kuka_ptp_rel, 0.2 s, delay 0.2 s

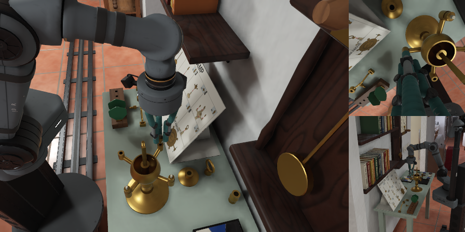R joints 23 -50 15 92 -26 87 -28, 511 92 212, 1 0 -100, 49 -87 0, 15. Torso joints 655. Base. Camera 617 -273 726, -13 65 -75, 97 25 5

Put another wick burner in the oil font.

PTP_REL {A1 0.04, A2 -0.04, A3 0.16, A4 0.15, A5 0.16, A6 -0.39, A7 0.15}
GRIP(10.1)
